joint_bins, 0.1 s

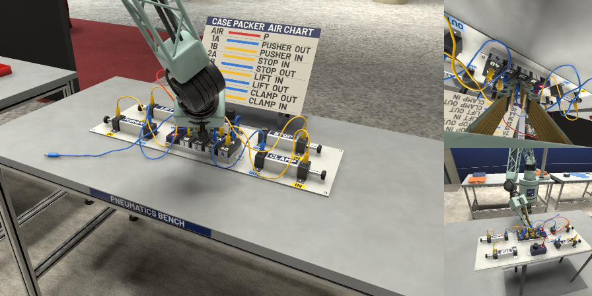R joints 29 54 96 93 36 -137, 974 -296 87, 66 31 -68, -42 91 0, 12. Torso joints 167. Camera 128 -725 567, 80 34 -49, 41 -91 3

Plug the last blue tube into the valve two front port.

128 129 128 129 128 127 0 128
